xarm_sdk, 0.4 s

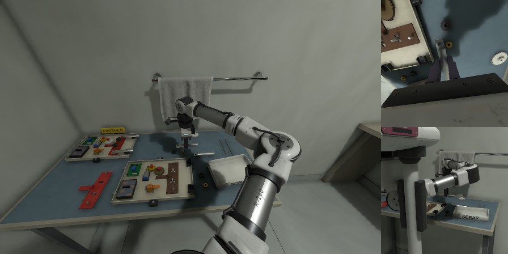R 763 -11 67, -1 0 -100, 100 2 -1, 17. Base. Camera 259 -5 519, 83 -5 -56, -6 -100 0
arm.set_servo_cartesian([762.8, -11.4, 66.7, -179.3, 0.1, 91.1])
arm.set_gripper_position(132)
base.move(0.0, 0.0, 0.0)

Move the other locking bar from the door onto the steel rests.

arm.set_servo_cartesian([814.6, -25.4, 23.6, -179.7, 0.3, 91.0])
arm.set_gripper_position(1)
base.move(-0.1, 0.1, 0.0)
